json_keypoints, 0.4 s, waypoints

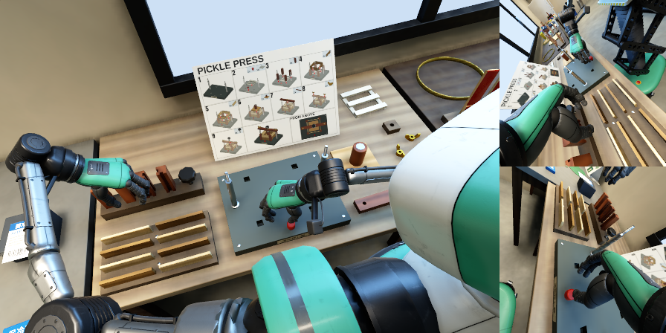R 333 136 73, 0 0 -100, 51 86 0, 33, tips 15 23 124, 24 71 126, 6 71 125, -10 40 66, -22 39 60. L 420 475 199, 0 1 -100, 2 100 1, 41, tips 15 -19 125, 24 -75 125, 7 -75 125, -10 -40 66, -21 -39 59. Base. Camera -9 238 796, 58 -7 -81, -25 -96 -10
{"right": {"points": [332.8, 136.9, 193.4, 319.6, 113.6, 73.5, 346.7, 159.3, 73.4], "thumb": [14.9, 22.7, 124.2], "index": [23.9, 71.0, 125.7], "middle": [6.2, 70.9, 125.0], "ring": [-10.0, 40.1, 66.0], "little": [-21.6, 38.8, 59.8]}, "left": {"points": [419.2, 473.8, 318.6, 420.2, 505.5, 198.9, 418.9, 444.6, 198.3], "thumb": [15.3, -19.1, 124.5], "index": [23.6, -74.9, 125.5], "middle": [6.6, -75.0, 125.2], "ring": [-9.7, -40.1, 66.1], "little": [-20.9, -38.6, 59.4]}, "base": [0.0, 0.0, 0.000]}

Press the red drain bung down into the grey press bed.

{"right": {"points": [331.7, 136.7, 174.4, 318.5, 113.3, 54.5, 345.6, 159.2, 54.4], "thumb": [15.0, 22.8, 124.3], "index": [23.9, 71.1, 125.7], "middle": [6.2, 70.1, 125.2], "ring": [-10.1, 39.8, 66.0], "little": [-21.4, 38.6, 59.9]}, "left": {"points": [419.3, 473.7, 318.5, 420.3, 505.2, 198.9, 418.9, 444.7, 198.2], "thumb": [15.3, -19.8, 124.4], "index": [23.7, -74.2, 125.6], "middle": [6.3, -74.2, 125.2], "ring": [-10.3, -40.1, 66.1], "little": [-20.6, -38.6, 59.4]}}
